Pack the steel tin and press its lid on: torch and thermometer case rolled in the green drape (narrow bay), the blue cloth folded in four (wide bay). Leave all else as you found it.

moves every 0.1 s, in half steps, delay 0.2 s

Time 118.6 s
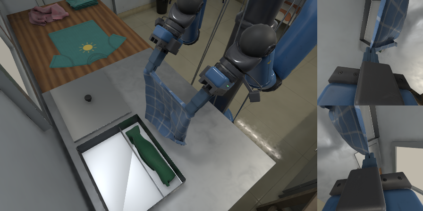C554 R495608363450574455436433462002e537625440 L524608322441574467557567548004e603624371

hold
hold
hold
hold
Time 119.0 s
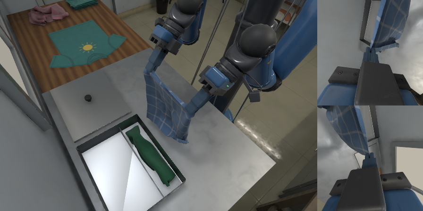C554 R495608363450574455436433462002e537625441 L524608322441574467557567548004e603624371

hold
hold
R506512481503500500500 L514512478500496497500
R516524458501498499500 L528524456502496494500
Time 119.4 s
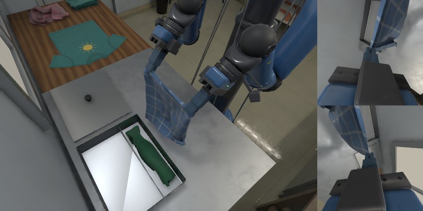C554 R495608363450574455436433462002e537625441 L524608322441574467557567548004e603624371

R522534442503496497500 L537534440504494493500
R529542437504496496500 L543542436505494491500
R538556454505494491500 L551556454509494490500
R545568479508494485500 L558570477513494485500
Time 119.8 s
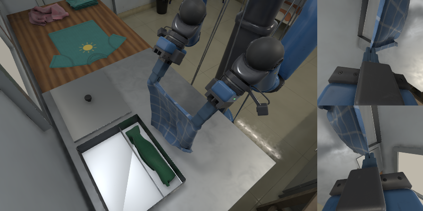C554 R500615351454576454435436459002e538624436 L530615312445577468559563551004e606624369

R549576511510494482500 L560576510516496482500
R549578538513494482500 L559578536516496482500
R551580551516494482500 L558578546516496482500
R551580551517494481500 L560578547517498481500
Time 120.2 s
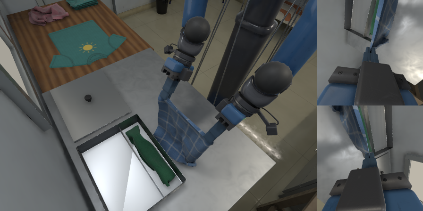C554 R510630350465583457430446453002e540625442 L542630312455586476564550559004e613626375

R553580549519496482500 L560578547516498479500
R553580549519496485500 L558578546513498479500
R553578549518494486500 L557576545512498481500
R551574551518494486500 L555574546510500482500
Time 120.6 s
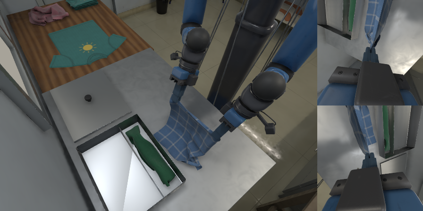C554 R522647360478591466426462445002e541626453 L554647323467593486569534563004e622626384

R551570551519496487500 L557570547509500481500
R551570548519498487500 L555568546506498481500
R552568546518498489500 L555566543505498483500
R552566546518496489500 L555564543505500483500
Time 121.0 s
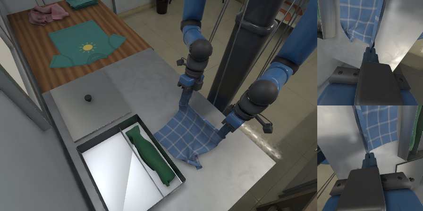C554 R533662370488596476424476439002e541626461 L565662333479598493573521565004e631624393

R550564546518496489500 L554564545505500483500
R550562546518498489500 L551560542503498484500
R542552540515498492500 L545552537502498486500
R532540531511498494500 L536540529502500489500
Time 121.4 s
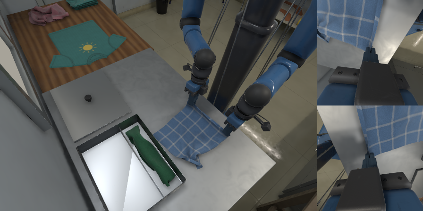C554 R544675379496599488424489436002e541625465 L576675342490599496575510566004e639622400

R517524520507498495500 L521522516501500493500
hold
hold
hold
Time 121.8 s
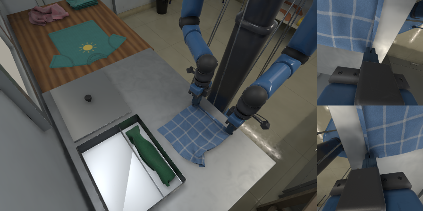C554 R549681383499600492424494435002e540625467 L581681346495600497576506565004e642620402

R499502504503500500530 L503504500500500500528
hold
R500502506501498501500 L503502503500498497500
hold
R499502504
